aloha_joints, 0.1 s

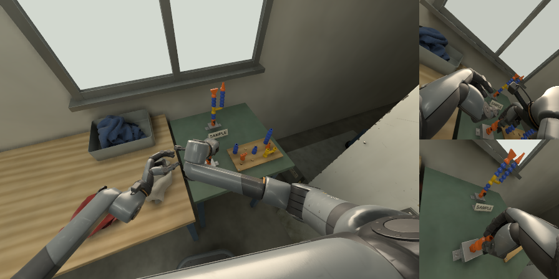R joints 26 21 -58 93 -6 -93 96, 544 -82 906, 3 -5 -100, 81 -58 5, 10, tips 17 34 123, 25 59 125, 6 61 125, -13 41 63. L joints -6 45 -28 108 -163 -3 -78, 488 68 995, 34 -92 -18, -94 -35 0, 33, tips 17 -22 124, 26 -72 125, 6 -72 125, -13 -40 67. Torso joints 793. Base. Head -10 51. Camera 125 -13 1542, 62 -11 -78, -17 -98 0
[-0.109, 0.786, -0.495, 1.886, -2.838, -0.047, -1.362, 0.34, 0.017, -0.022, 0.124, 0.026, -0.072, 0.125, 0.006, -0.072, 0.125, -0.013, -0.040, 0.067, 0.461, 0.374, -1.013, 1.615, -0.111, -1.631, 1.672, 0.10, 0.017, 0.034, 0.123, 0.025, 0.059, 0.125, 0.006, 0.061, 0.125, -0.013, 0.041, 0.063, 0.793, 0.000, 0.000, 0.000, -0.175, 0.888]

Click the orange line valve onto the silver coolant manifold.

[-0.108, 0.787, -0.495, 1.885, -2.838, -0.048, -1.361, 0.35, 0.017, -0.022, 0.124, 0.025, -0.072, 0.125, 0.006, -0.072, 0.125, -0.013, -0.040, 0.067, 0.460, 0.370, -1.020, 1.600, -0.122, -1.620, 1.682, 0.00, 0.018, 0.048, 0.118, 0.025, 0.052, 0.122, 0.006, 0.051, 0.121, -0.013, 0.041, 0.062, 0.793, 0.000, 0.000, 0.000, -0.178, 0.888]
